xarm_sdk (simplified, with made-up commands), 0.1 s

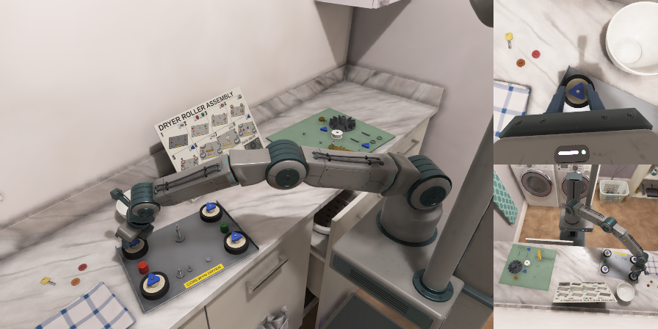R 607 590 69, 45 15 -88, 33 -94 1, 39. Base. Camera -138 803 821, 60 -55 -59, -70 -72 -4
arm.set_servo_cartesian([606.7, 590.3, 68.7, 179.6, -28.5, 19.4])
arm.set_gripper_position(304)
base.move(0.0, 0.0, 0.0)

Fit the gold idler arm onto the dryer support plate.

arm.set_servo_cartesian([606.5, 584.4, 88.4, 179.4, -28.4, 19.4])
